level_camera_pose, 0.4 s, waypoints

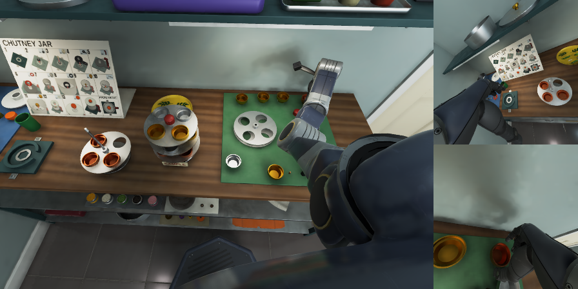R 413 606 649, 0 100 0, 54 0 84, 43, tips 15 7 124, 15 86 125, 6 44 74, -10 40 66, -22 39 59. L -511 262 207, 0 100 0, 38 0 -92, 96, tips 15 12 123, 21 -106 124, 4 -106 125, -13 -107 122, -28 -104 102. Base. Head -22 57. Camera 656, 0 84 54, 100 0 0
R603651412500600500554500584043t500500500i500500500m500500500r500500500l500500500 L372565302500600500538500408096t500500500i500500500m500500500r500500500l500500500 B500500500 E500500

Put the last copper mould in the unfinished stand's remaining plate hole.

R603654412500600500554500584035t500505500i500495500m500500499r500500499
